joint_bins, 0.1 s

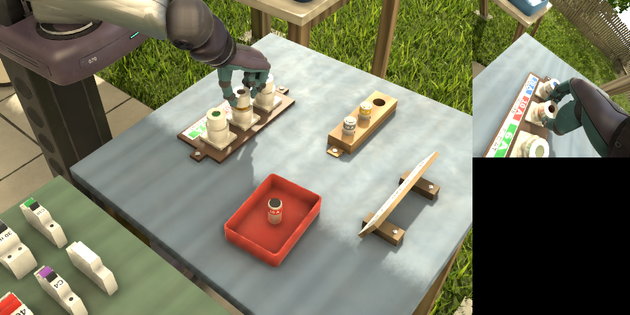R joints 58 58 73 111 152 -41 119, 457 73 70, 0 0 -100, 17 99 0, 28, tips 13 25 124, 24 67 126, 6 67 125, -10 43 56, -22 41 51. Torso joints 683. Camera 937 -513 659, -46 54 -71, 79 62 -5

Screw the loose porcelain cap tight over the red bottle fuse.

128 128 128 128 127 128 129 89 128 126 128 128 130 128 128 130 128 128 128 128 128 128 128 128
